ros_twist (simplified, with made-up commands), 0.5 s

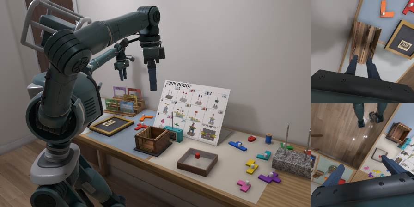R 377 -177 451, 0 0 -100, 0 100 0, 110. L 203 726 242, 2 4 -100, -54 -84 -4, 27. Base. Camera 354 -1004 682, 3 94 -35, 100 -6 -6

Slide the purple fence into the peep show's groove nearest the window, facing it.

right_twist: {linear: {x: 0.000, y: 0.000, z: 0.000}, angular: {x: 0.00, y: 0.00, z: 0.00}}
right_gripper: {position: 0.110}
left_twist: {linear: {x: -0.106, y: 0.124, z: -0.079}, angular: {x: 0.00, y: 0.00, z: 0.05}}
left_gripper: {position: 0.027}
cmd_vel: {linear: {x: 0.000, y: 0.000}, angular: {z: 0.000}}
